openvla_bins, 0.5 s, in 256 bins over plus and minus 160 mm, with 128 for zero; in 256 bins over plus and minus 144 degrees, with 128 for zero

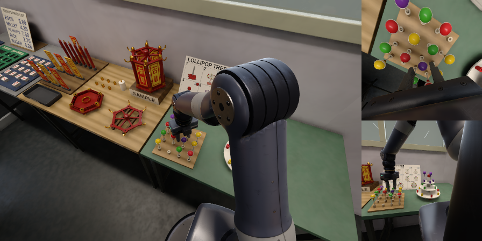R 11 74 746, 0 61 79, 92 -31 24, 41. Base. Camera 757, 0 -61 -80

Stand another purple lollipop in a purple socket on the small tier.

128 140 142 128 128 128 44 128 128 128
